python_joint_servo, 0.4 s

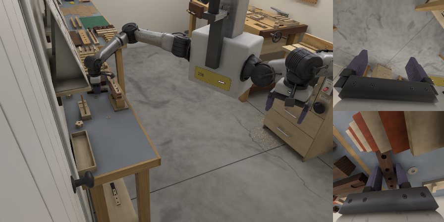R joints 105 91 -121 100 -93 75 46, 379 -590 15, 0 0 -100, 59 81 0, 36. L joints 10 114 12 123 122 -94 35, 322 410 316, 0 0 -100, 0 -100 0, 94. Torso joints 359. Base. Camera 1080 531 784, -62 -52 -59, -65 76 2
right.servo_j([1.829, 1.584, -2.104, 1.738, -1.622, 1.300, 0.795])
right.gripper.move(0.036)
left.servo_j([0.178, 1.991, 0.204, 2.153, 2.132, -1.646, 0.611])
left.gripper.move(0.094)
torso.move(0.359)
base.move(0.000, 0.000, 0.000)

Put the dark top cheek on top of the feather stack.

right.servo_j([1.829, 1.585, -2.104, 1.739, -1.623, 1.301, 0.796])
right.gripper.move(0.000)
